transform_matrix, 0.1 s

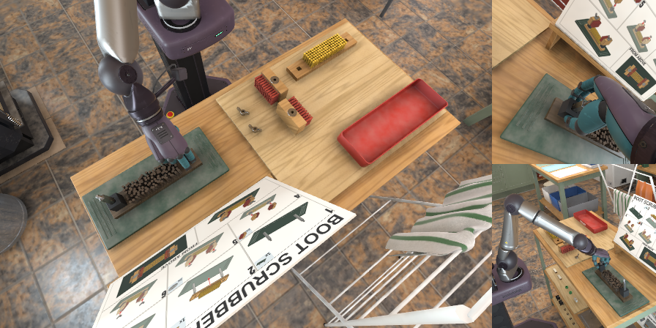R 511 -245 77, 0 0 -100, 100 -1 0, 27, tips 15 26 124, 23 68 125, 6 68 125, -10 42 56, -22 41 51. Base. Camera 783 -242 660, -26 19 -95, 57 82 1
matrix: 0.006 1.000 0.000 0.511 1.000 -0.006 0.003 -0.245 0.003 0.000 -1.000 0.077; gripper: 0.027; thumb: 0.015 0.026 0.124; index: 0.023 0.068 0.125; middle: 0.006 0.068 0.125; ring: -0.010 0.042 0.056; little: -0.022 0.041 0.051
base: 0.000 0.000 0.000

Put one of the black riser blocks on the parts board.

matrix: 0.006 1.000 -0.001 0.511 1.000 -0.006 0.003 -0.244 0.003 -0.001 -1.000 0.122; gripper: 0.012; thumb: 0.017 0.046 0.117; index: 0.023 0.057 0.122; middle: 0.006 0.058 0.122; little: -0.021 0.041 0.051
